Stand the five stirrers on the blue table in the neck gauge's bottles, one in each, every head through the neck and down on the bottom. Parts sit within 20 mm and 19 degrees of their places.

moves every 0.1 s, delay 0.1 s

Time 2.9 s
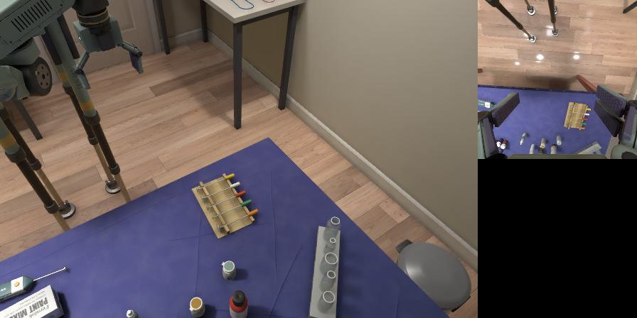C547 R425619430500600500580500560120e362588372

hold
B504500503
B515499509
B531497519
B545496527
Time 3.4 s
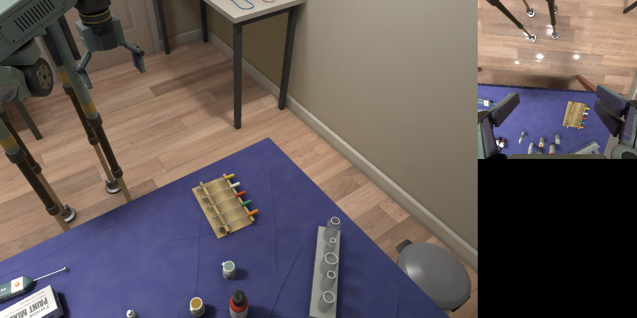C547 R427618429500600500579500562120e365588371

B555496534
B561497538
B562497538
B557497535
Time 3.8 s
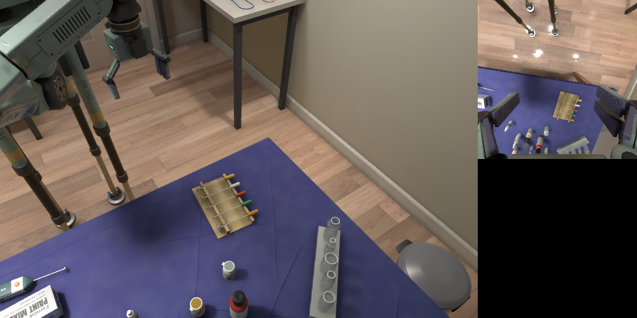C547 R446619421500600500572500569120e387588358

B549497530
B536497523
B520498513
hold
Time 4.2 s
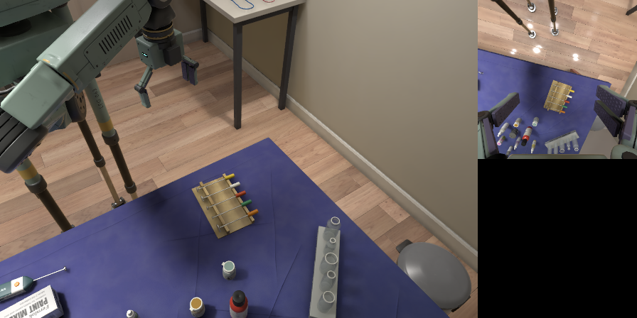C547 R463619415500600500567500574120e411588347

hold
hold
hold
hold
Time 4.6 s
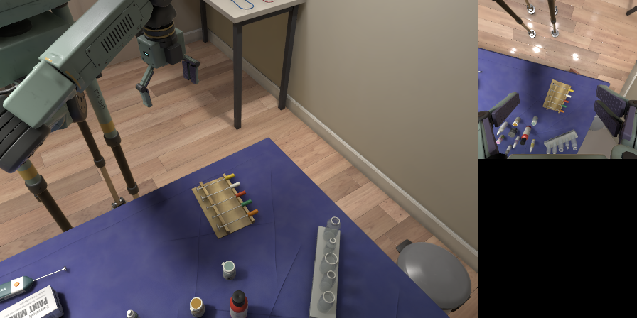C547 R462619416500600500567500575120e413588347

hold
R504506500499505499460
R509512500498510499460
R511516500497515498460
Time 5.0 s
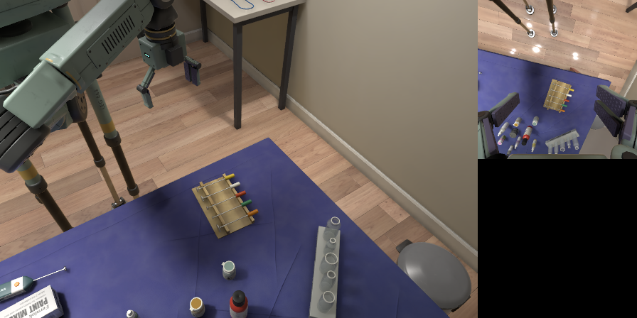C547 R464620416501600499570500572119e413588347

R512516500497518497460e503497503
R512517500496520497460e509502502
R513519500496520497460e516508501
R514520500496519497460e517508501
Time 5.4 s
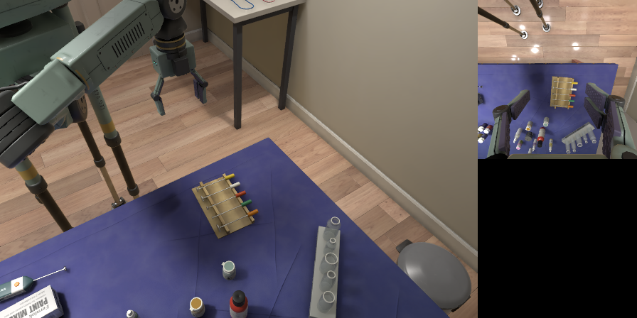C547 R468627416503600494586501552089e414587348

R514521500497519497460e514505502
R514522500497519497460e517507503
R515523501496520497460e518507504
R516524501496520497466e518507504
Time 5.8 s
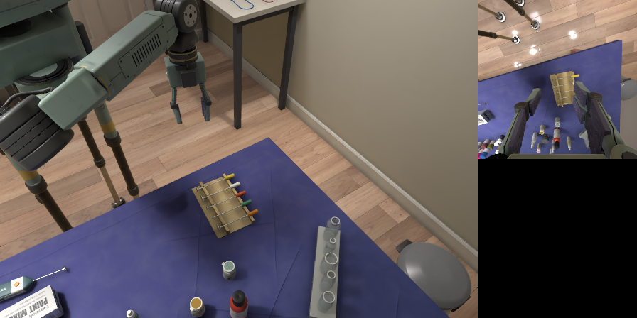C547 R474636416504599488597499526052e421589349

R516524500496519497500e520511504
R515524500497519497500e519509505
R516525500496519497500e516503507
R516525500496520497500
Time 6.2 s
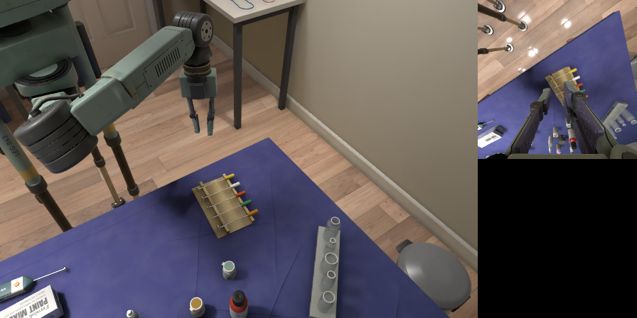C547 R480645416503598482600497502023e429593351

R515525501496520497500e518507508
R515525500497520496500e521516506
R515525500496519496500e521515506
R514524500496519497500
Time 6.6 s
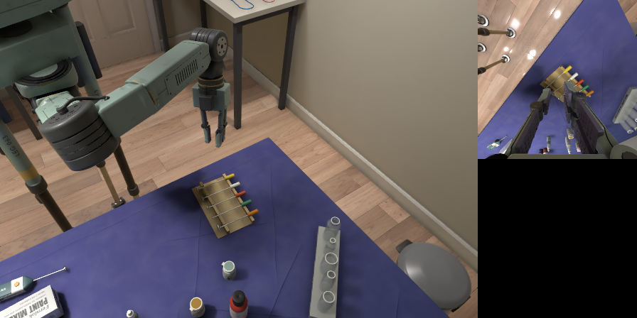C547 R486655416501597476596492474023e437596355

R514523501496519497500
R513522500497519497500
R512520500497520497500
R510518499496519497500
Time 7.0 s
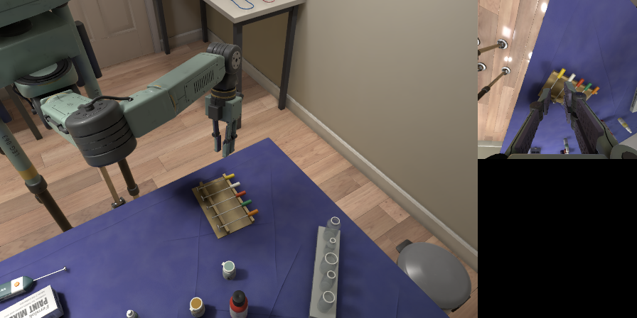C547 R492665416498596471585487450023e444598359

R509517499496519497500
R508516500496519497500
R506513500497519497500
R505510500497518497500
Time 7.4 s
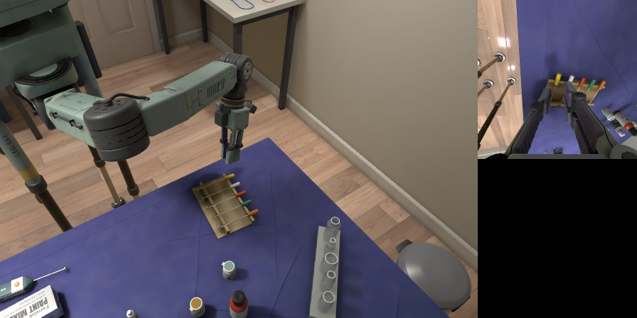C547 R496673416492594467565480427023e449600363

R503508499497516497500
R502505499498512498500
R500503500499507499500
R500501500499504499500
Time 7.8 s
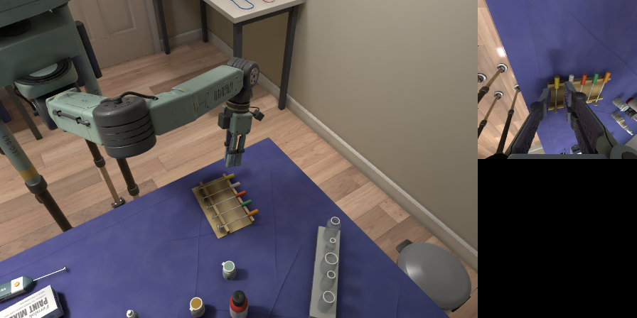C547 R497676416488593466548475416023e452600366

hold
R500500500500501500500
R500500500500501500500
hold
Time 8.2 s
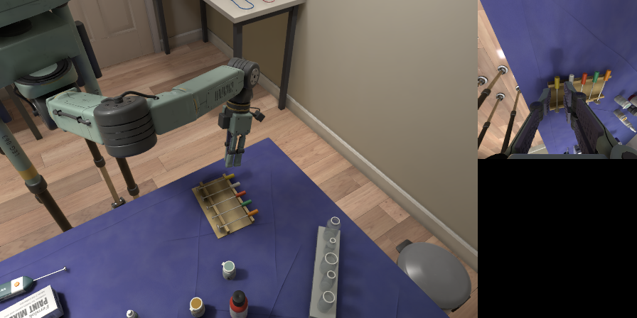C547 R497676416487593465546474415023e452600366

hold
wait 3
R500506499
R500512497
R501519495
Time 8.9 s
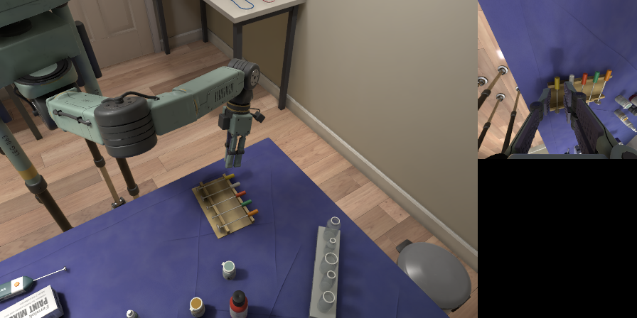C547 R497677415487593465545474415023e452601366

R502521494
R502521495
R502519496
R502512497
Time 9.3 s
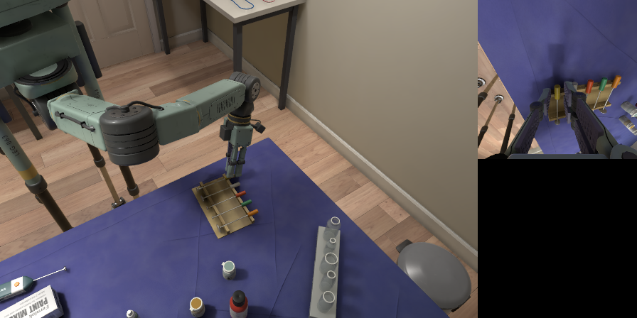C547 R498686413487593465545474415023e453605365

R501507498
hold
R500501500
hold
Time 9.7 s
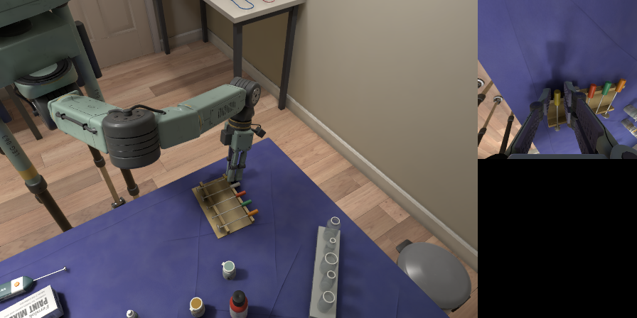C547 R499688413487593465545474415023e454607365

R500500500500500500477
hold
hold
hold
hold
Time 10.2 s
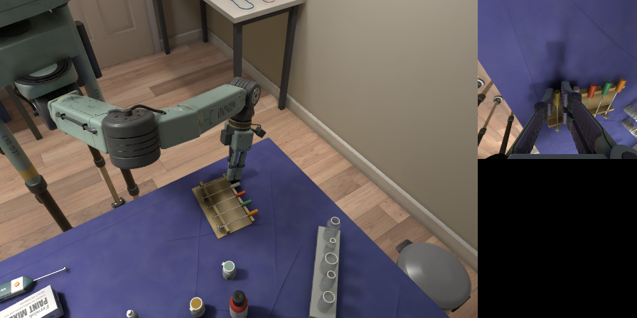C547 R499688413487593465545474415011e454607365

hold
hold
hold
hold
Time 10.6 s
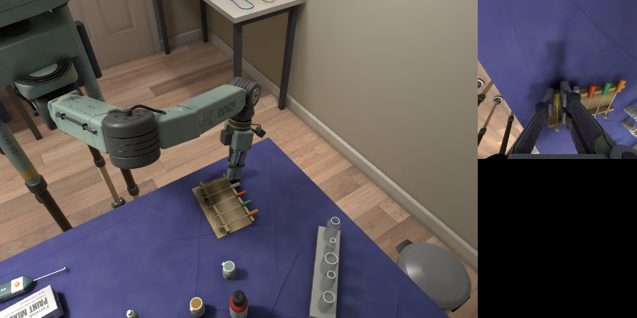C547 R499688413487593465545474415010e454607365

hold
R502491499500501499500
R505482496501502497500
R514476489501506492500
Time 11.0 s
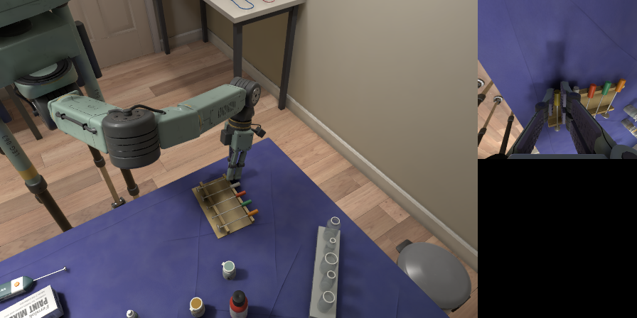C547 R499688413487593465545474415010e453606365

R522477482502510488500
R531476475502512485500
R535476472502511485500e486502486
R539474470502511485500e489509486
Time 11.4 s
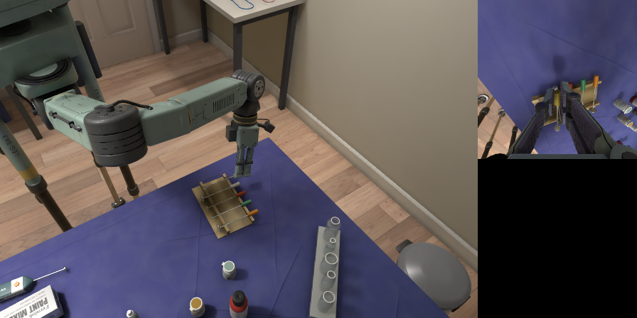C547 R505679407495595468533471410010e448601361

R540475468502511485500e491507489
R541475467501511486500
R540476468501510487500
R540476468501509487500
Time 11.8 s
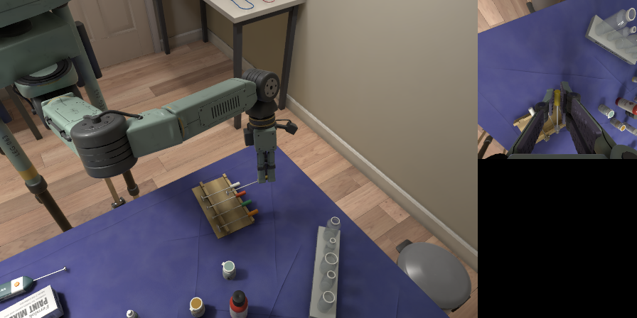C547 R521669395510595471512470405010e444603357

R540476468501509487500
R541475467501509487500
R541476467501509487500
R541477468501509487500
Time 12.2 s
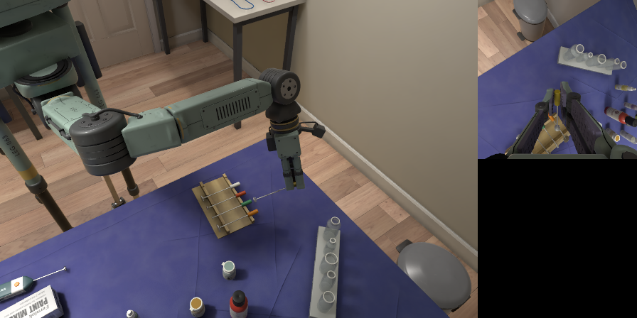C547 R538659382522593471493471404010e444602358

R541477469501509487500
R541476468501510486500
R541476468501511485500
R540477468501512484500
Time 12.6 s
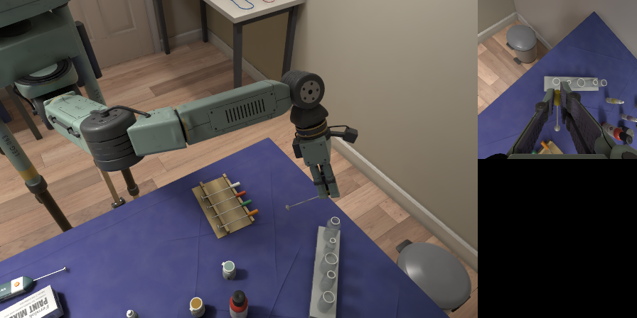C547 R556648367535588469474477406010e448603361

R537479471501512483500
R531483476501511483500
R524486482501511484500
R517491488502510486500
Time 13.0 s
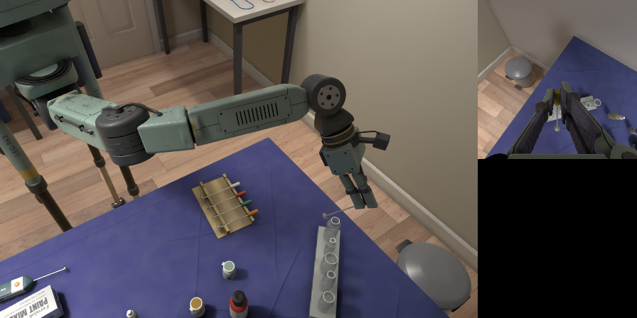C547 R571639355548580464455487412010e453604365

R510496494501508488500
R505500497501506492500
R502502500501504495500
R500504501500502497500
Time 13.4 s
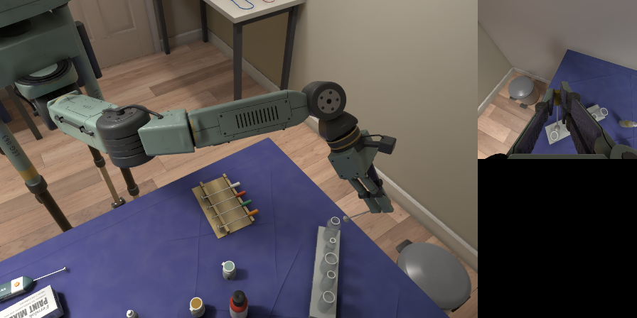C547 R576637351556572459443498418010e453605364

R499505501500501498500
R500505500500501499500
R500505500
R500505500
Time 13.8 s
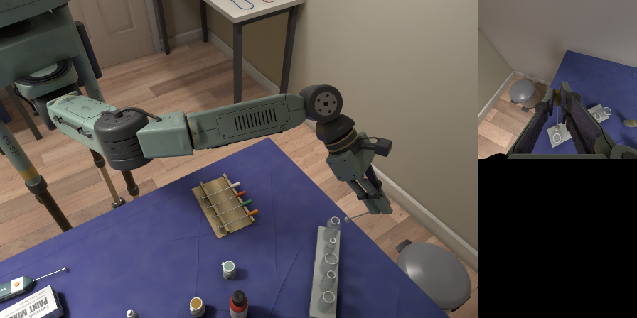C547 R576638351557570458441500419010e452606363

R500504500
R500503500
hold
hold
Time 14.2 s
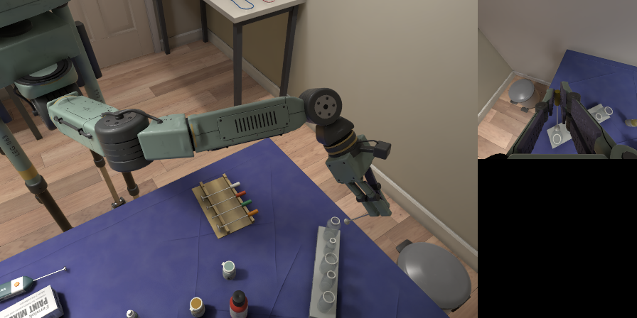C547 R576640351557570458441500419010e452606363

hold
R497500502
R494500505
R490502508
R489504509501500500500
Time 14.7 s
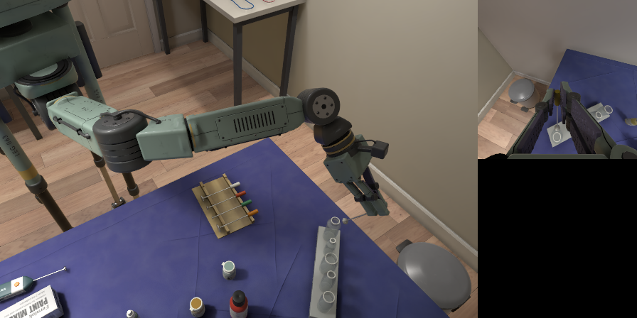C547 R575640352557570458441500419010e451606362

R491506506
R495507504
R498508502
R499509501
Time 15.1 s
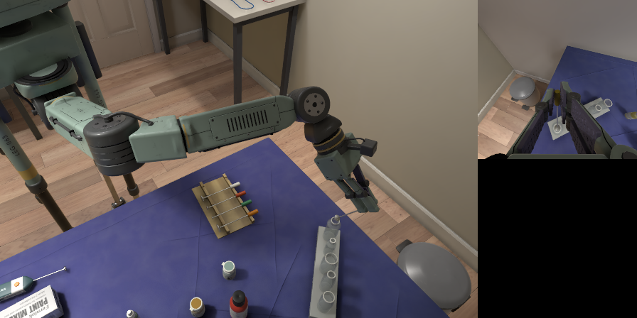C547 R571642355558570458441501419010e448605360

R500509500
R500507500
R500505500
R500504500
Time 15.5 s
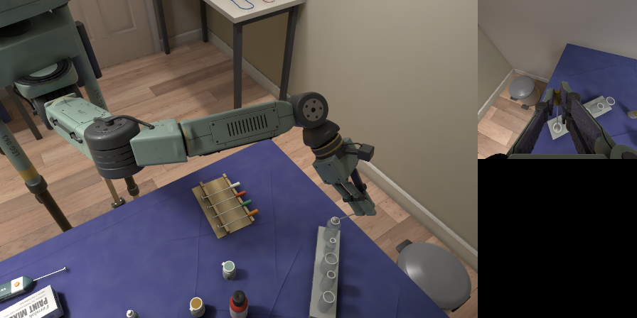C547 R571646355557571458441500420010e448607359

hold
hold
hold
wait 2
R496498503496500496500
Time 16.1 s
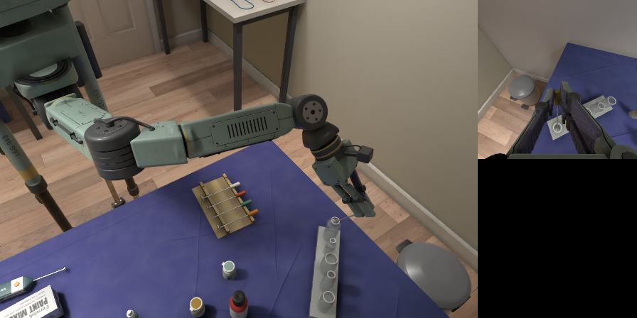C547 R571647355557571458441501419010e448607359

R492497506493500491500
R487498509490500487500
R485501510489500485500
R484506512488500484500
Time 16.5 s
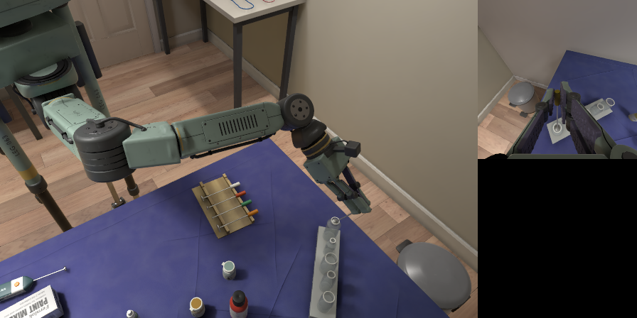C547 R568646357564560453441500420010e444605356

R484511512488500484500
R486519512489500485500
R488525509491500488500
R493527506495500493500
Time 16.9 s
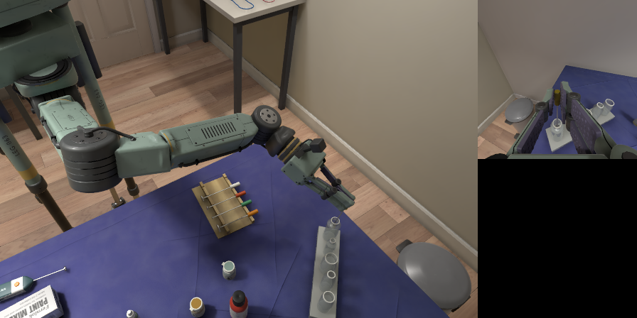C547 R561650362575536445441500419010e439608351

R497526502498500497500
R500520500
R500512500500500500510
R500505500
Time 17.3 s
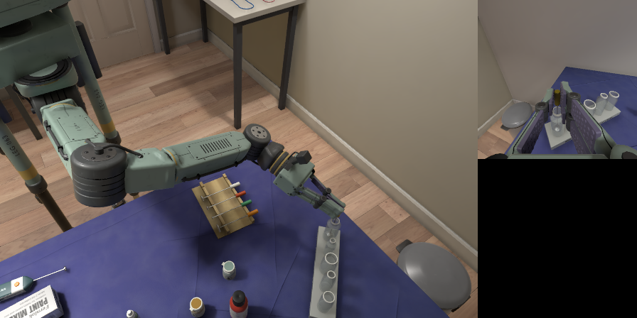C547 R560660364578528444441501419010e441616350

hold
hold
hold
hold
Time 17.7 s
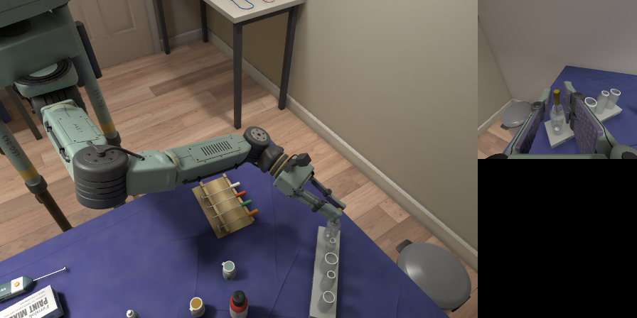C547 R560662364578528444441501419020e441617350

hold
hold
hold
hold
